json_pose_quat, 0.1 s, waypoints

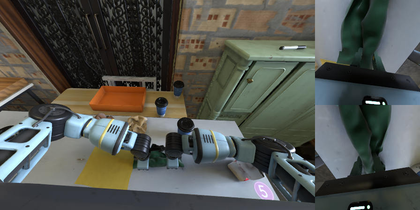R 349 -53 16, 0 0 -100, 100 4 0, 29. L 338 76 14, 0 -1 -100, -100 -4 0, 29. Base. Head 3 45. Camera 162 4 629, 71 4 -71, 5 -100 0
{"right": {"position": [0.349, -0.053, 0.016], "rotation": [0.001, 0.693, 0.721, -0.002], "gripper": 0.029}, "left": {"position": [0.338, 0.076, 0.014], "rotation": [0.005, 0.722, -0.692, 0.002], "gripper": 0.029}, "base": [0.000, 0.000, 0.000], "head": [0.054, 0.786]}

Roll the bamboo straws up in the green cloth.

{"right": {"position": [0.349, -0.052, 0.016], "rotation": [0.002, 0.692, 0.722, -0.004]}, "left": {"position": [0.338, 0.077, 0.014], "rotation": [0.004, 0.723, -0.691, 0.004], "gripper": 0.028}, "head": [0.059, 0.786]}
